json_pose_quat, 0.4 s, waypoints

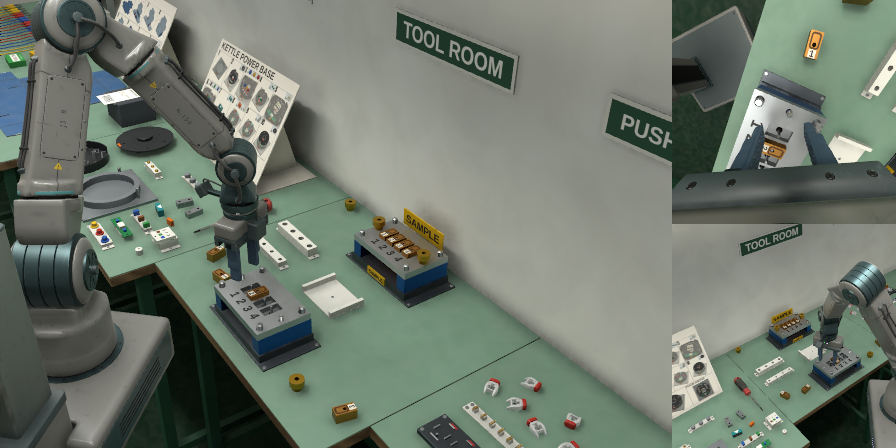R 329 -219 108, -1 0 -100, 95 -30 -1, 49. Base. Camera -789 -605 943, 83 15 -53, 18 -98 0
{"arm": {"position": [0.329, -0.219, 0.108], "rotation": [0.002, -0.807, -0.591, 0.003], "gripper": 0.049}, "base": [0.000, 0.000, 0.000]}

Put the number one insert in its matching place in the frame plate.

{"arm": {"position": [0.385, -0.165, 0.095], "rotation": [0.002, -0.500, -0.866, -0.001], "gripper": 0.054}, "base": [0.000, 0.000, -0.001]}
